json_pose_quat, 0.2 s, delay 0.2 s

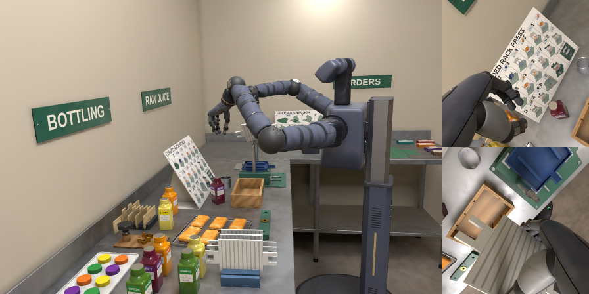R 443 70 1123, -36 80 -48, -2 -52 -86, 96, tips 15 -18 120, 22 112 120, 4 102 126, -12 108 121, -28 106 101. L 502 319 1168, 0 0 -100, -97 26 0, 20, tips 15 -29 124, 24 -64 125, 6 -65 125, -10 -40 66, -22 -39 60. Base. Camera -156 1631 1414, 44 -87 -21, -90 -44 -5
{"right": {"position": [0.443, 0.070, 1.123], "rotation": [0.484, -0.855, -0.082, 0.165], "gripper": 0.096, "thumb": [0.015, -0.018, 0.120], "index": [0.022, 0.112, 0.120], "middle": [0.004, 0.102, 0.126], "ring": [-0.012, 0.108, 0.121], "little": [-0.028, 0.106, 0.101]}, "left": {"position": [0.502, 0.319, 1.168], "rotation": [0.001, -0.608, 0.794, -0.002], "gripper": 0.020, "thumb": [0.015, -0.029, 0.124], "index": [0.024, -0.064, 0.125], "middle": [0.006, -0.065, 0.125], "ring": [-0.010, -0.040, 0.066], "little": [-0.022, -0.039, 0.060]}, "base": [0.000, 0.000, 0.000]}

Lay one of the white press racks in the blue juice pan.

{"right": {"position": [0.442, 0.071, 1.122], "gripper": 0.095, "thumb": [0.012, -0.009, 0.122], "index": [0.022, 0.105, 0.123], "middle": [0.004, 0.095, 0.127], "ring": [-0.012, 0.102, 0.123], "little": [-0.029, 0.106, 0.101]}, "left": {"position": [0.500, 0.321, 1.168], "thumb": [0.016, -0.029, 0.125], "index": [0.024, -0.065, 0.125], "little": [-0.021, -0.039, 0.059]}}
